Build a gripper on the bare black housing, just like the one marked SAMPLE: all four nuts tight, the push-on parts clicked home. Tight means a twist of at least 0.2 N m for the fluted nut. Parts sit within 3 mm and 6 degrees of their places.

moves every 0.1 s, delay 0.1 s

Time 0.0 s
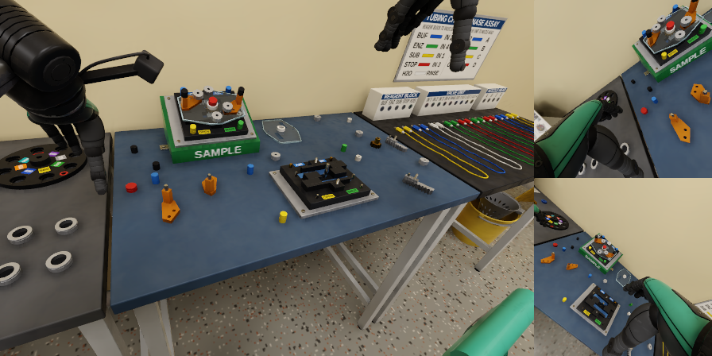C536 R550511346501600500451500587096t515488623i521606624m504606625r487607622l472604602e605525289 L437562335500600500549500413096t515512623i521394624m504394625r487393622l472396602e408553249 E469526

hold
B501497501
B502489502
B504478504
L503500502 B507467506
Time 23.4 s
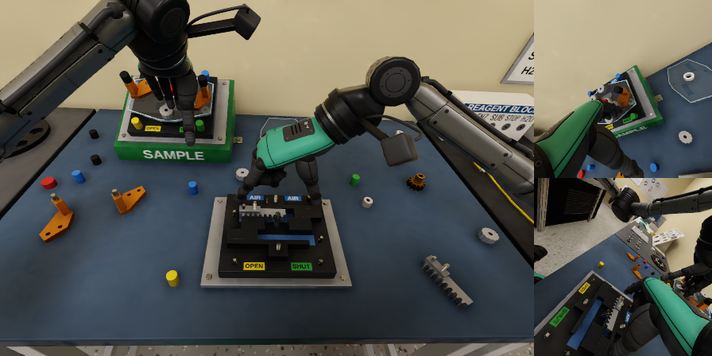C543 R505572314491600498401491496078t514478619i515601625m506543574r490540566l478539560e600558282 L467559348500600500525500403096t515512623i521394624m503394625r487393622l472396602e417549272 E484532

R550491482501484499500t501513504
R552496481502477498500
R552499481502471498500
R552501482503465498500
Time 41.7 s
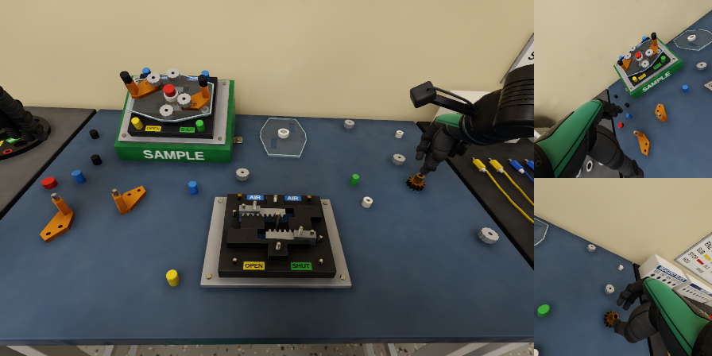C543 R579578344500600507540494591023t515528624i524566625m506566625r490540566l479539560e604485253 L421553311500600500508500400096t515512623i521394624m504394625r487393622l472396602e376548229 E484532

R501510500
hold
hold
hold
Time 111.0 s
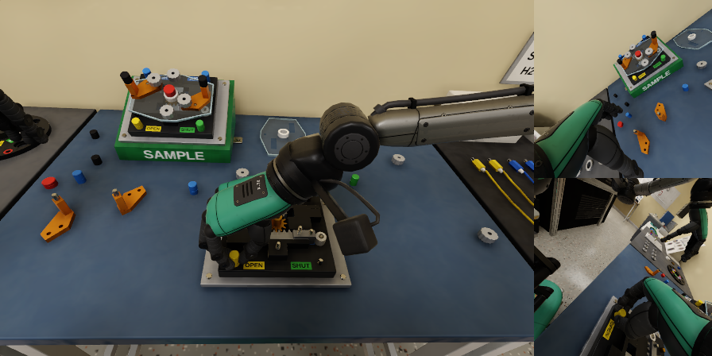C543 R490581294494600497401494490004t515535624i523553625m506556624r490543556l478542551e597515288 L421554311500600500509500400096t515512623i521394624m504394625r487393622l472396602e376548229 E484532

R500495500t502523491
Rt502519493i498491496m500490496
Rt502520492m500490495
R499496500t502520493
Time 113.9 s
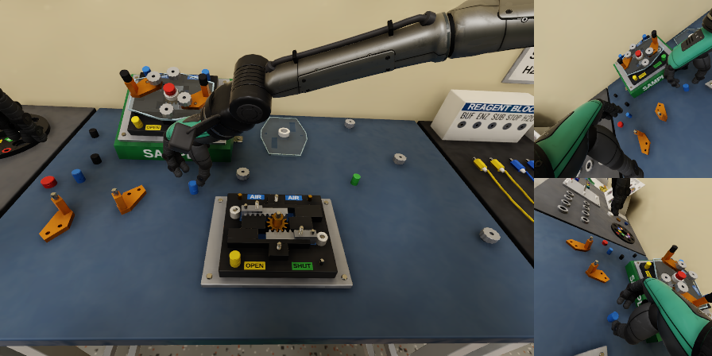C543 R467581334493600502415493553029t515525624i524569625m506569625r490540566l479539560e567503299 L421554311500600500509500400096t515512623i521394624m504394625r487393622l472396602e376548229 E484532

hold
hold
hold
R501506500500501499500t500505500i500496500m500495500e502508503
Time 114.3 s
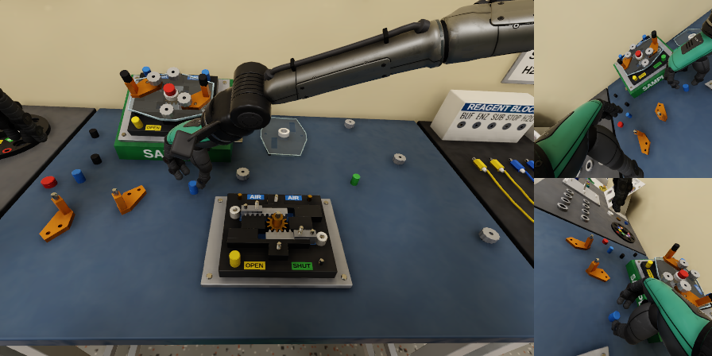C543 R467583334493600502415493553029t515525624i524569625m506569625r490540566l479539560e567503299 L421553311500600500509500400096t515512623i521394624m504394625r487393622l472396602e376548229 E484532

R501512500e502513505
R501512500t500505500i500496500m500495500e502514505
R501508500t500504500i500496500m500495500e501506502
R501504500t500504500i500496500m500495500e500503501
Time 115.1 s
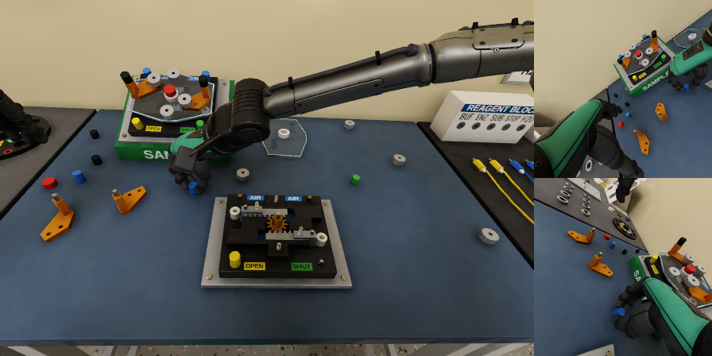C543 R467588334494600502416494554011t516533625i524560625m506558626r490540566l479539560e567508301 L421554311500600500509500400096t515512623i521394624m504394625r487393622l472396602e376548229 E484532

Rt500506498i499499499m500496498r500500499l500500499
R500499500t501511496i499497498m500494497r500500497l500500497
R500494500t501513496i499496498m500494497l501500497
R501486499r500500497
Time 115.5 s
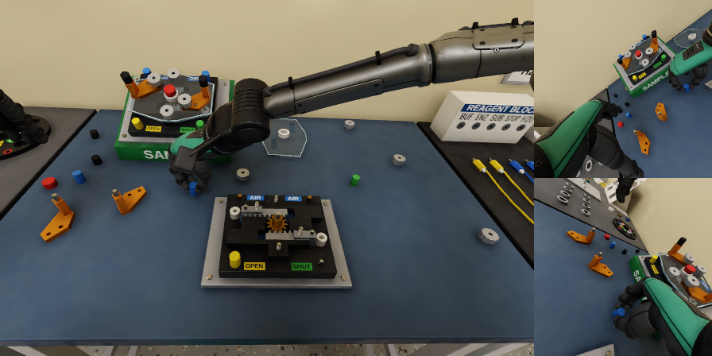C543 R467588334494600502416494554009t515534624i524559625m506557626r490540565l479539559e567508301 L421554311500600500509500400096t515512623i521394624m504394625r487393622l472396602e376548229 E484532

R507476496t500509498r500500497l501501497
R515468493m500495498
R526467488i499497500r500500497l500500498e531487484
R535471484t500510496i499496499m500494497r500501497l500500498e538490480
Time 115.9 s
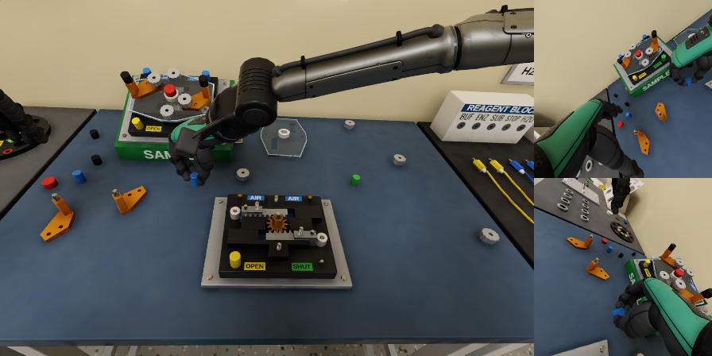C543 R470579333494600503416494554008t516535624i524559624m506557625r490540561l479540555e572505299 L421554311500600500509500400096t515512623i521394624m504394625r487393622l472396602e376548229 E484532

R539480483t501512496i499495499l500500498e542496478
R539490484t501513495i499494498m499493496r500501497l500501498
R530502487m499493497l500501498
R520510491t500513496r500501498
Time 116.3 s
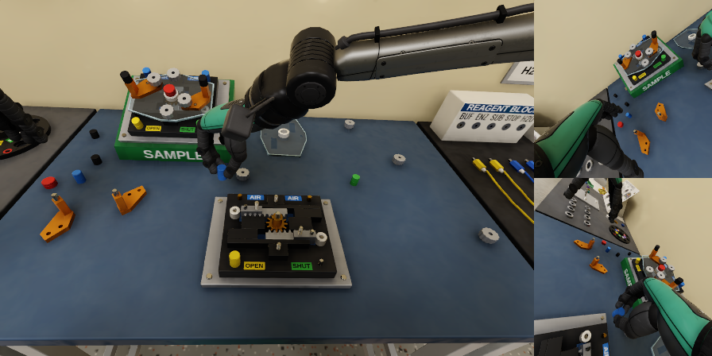C543 R484570327494600503416493554008t516535624i523559625m506557625r490541558l479540553e588503290 L421554311500600500509500400096t515512623i521394624m504394625r487393622l472396602e376548229 E484532

R510514496l500501499e510514499
R503512499t499508498i499497499m500495498r499501499e505514503
R500507500r499502499
hold
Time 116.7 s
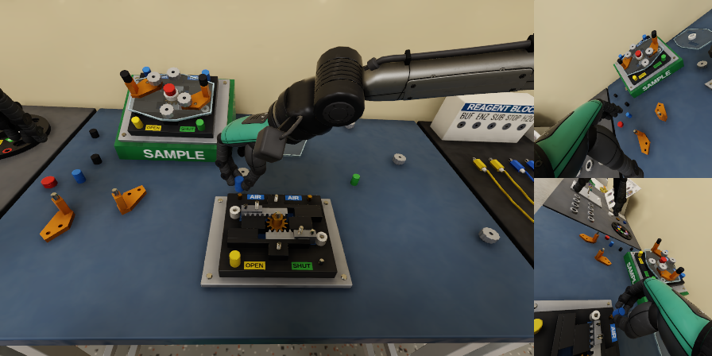C543 R490575325494600502416494554007t516535624i523559625m506557625r490542556l478542551e594509288 L421554311500600500509500400096t515512623i521394624m504394625r487393622l472396602e376548229 E484532

Rr500501500
hold
R500500500
R500502500500500501500
R501504500
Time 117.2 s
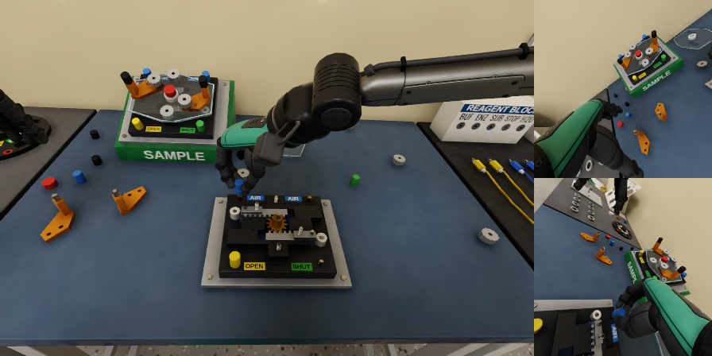C543 R490575325494600502416494554008t516535624i523559625m506557625r490543556l478542551e594509289 L421554311500600500509500400096t515512623i521394624m504394625r487393622l472396602e376548229 E484532

R501507500
R500509500
R500507500
hold
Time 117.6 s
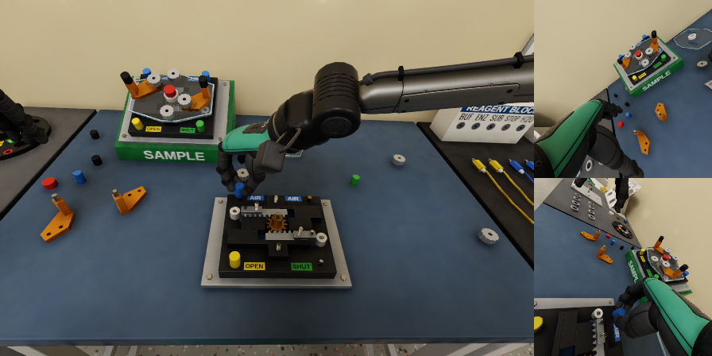C543 R490578325493600502416493554008t516535624i523559625m506557625r490543556l478542551e594511289 L421554311500600500509500400096t515512623i521394624m504394625r487393622l472396602e376548229 E484532

hold
R500500499
hold
hold
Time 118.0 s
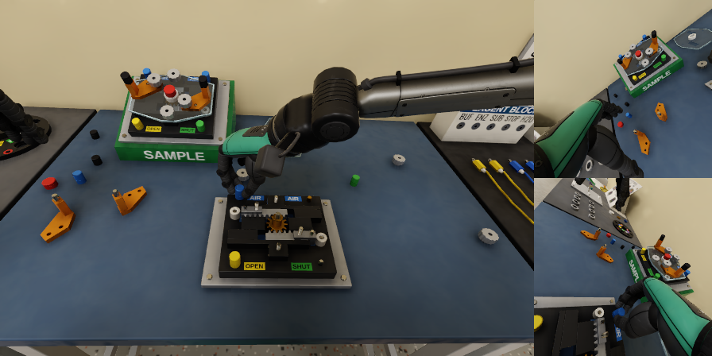C543 R490579325493600502416493554008t516535624i523559625m506557625r490543556l478542551e594511289 L421554311500600500509500400096t515512623i521394624m504394625r487393622l472396602e376548229 E484532

R500501500t499511496i500495498
R500504500t500518493i499492497m500491496
R500506500t500519492i499492497m500490495
R500506500t501520492i498491497m499489495
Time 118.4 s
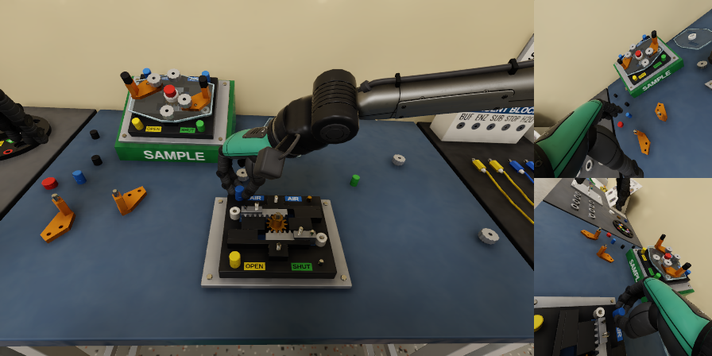C543 R490580325493600502416493554007t515536624i524559625m506557625r490543556l478542551e594511290 L421554311500600500509500400096t515512623i521394624m504394625r487393622l472396602e376548229 E484532

R500507500t501522491m499488494
R500510500499500500500t502527488i498488495m499486493
R500510500t503530486i498486495m499485492
R500508500t503532484i497486494m499484491
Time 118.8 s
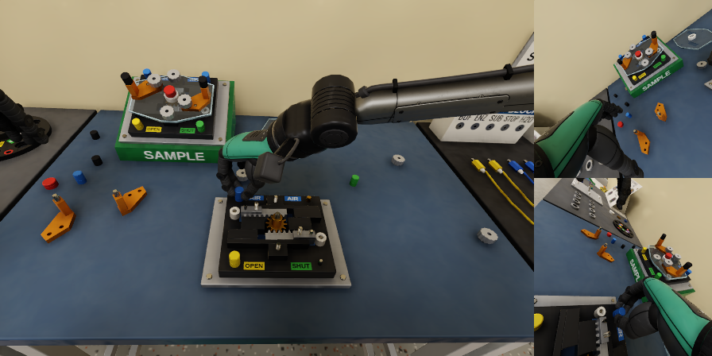C543 R490581325492600503416492554006t515536624i524558624m506557625r490543556l478542551e593512290 L421554311500600500509500400096t515512623i521394624m504394625r487393622l472396602e376548229 E484532

R500501500t504532484i497486494
R499494501i497485493m502488494
R498493502i496482492m503493496
Rt503528486m502498499
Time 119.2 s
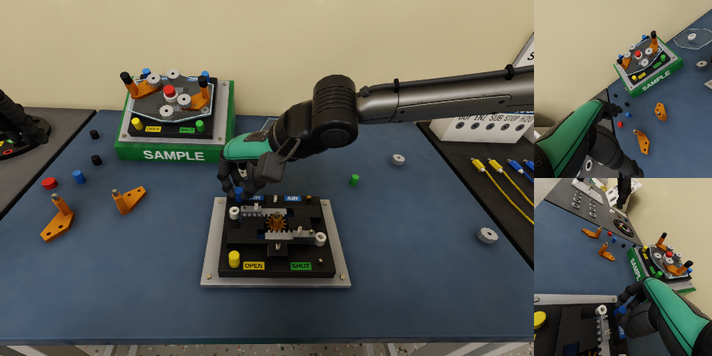C543 R490581324493600501416494554000t515539623i525559625m503548621r490543556l478542551e594512290 L421554311500600500509500400096t515512623i521394624m504394625r487393622l472396602e376548229 E484532

Rt502526488i496485494m501500500
R497494500t501523490i498485495m501501501
Rt500516493i498489496m500501500
R497497500501499501500t500505498i499496499
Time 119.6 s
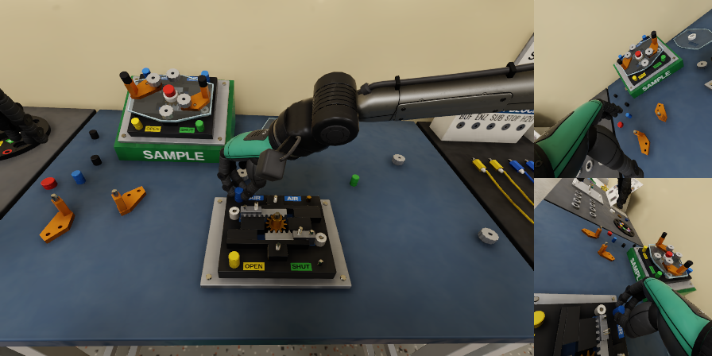C543 R490580324494600501416494554001t517539623i524561625m505548622r490543556l478542551e594512289 L421554311500600500509500400096t515512623i521394624m504394625r487393622l472396602e375548229 E484532

R497499500t500499500i499500500
R497499500t500499500i499502500m500501500
Rt500499500i499503500m500503501
Rt499499500i499503500m500504501
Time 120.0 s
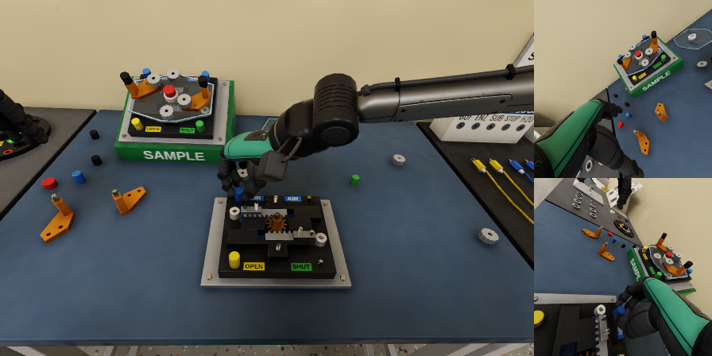C543 R490581325493600502416493553004t518536623i524562626m505548621r490543556l478542551e594512290 L421554311500600500509500400096t515512623i521394624m504394625r487393622l472396602e376548229 E484532

Rt499496500i500504500m500510502r500499501l500499501
R498499499500499500500t498495500i500502499m501516503r500500503l500500503
Rt498495501i500500499m501519505r500499504l500499504
R498496499t499495501i500501500m502518504r500499503e500495499
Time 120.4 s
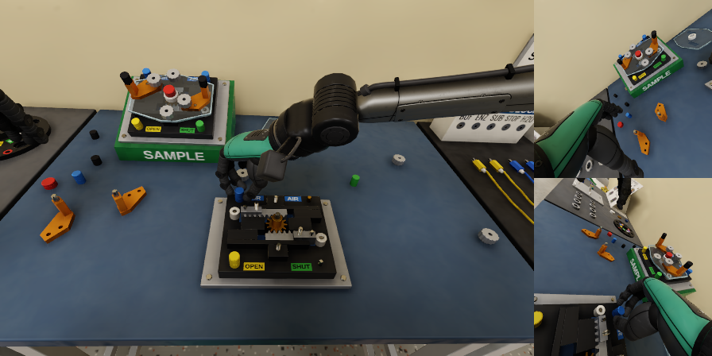C543 R490581325493600502415493553013t517532624i524566625m505555622r490543557l478541552e594512290 L421554311500600500509500400096t515512623i521394624m504394625r487393622l472396602e376548229 E484532

R500489500t499495501i500503501m501509502r500497504l501497504e500492497
R507482502m500501500r500498504l501498503
R522478507l501499503
R538479512r500500502
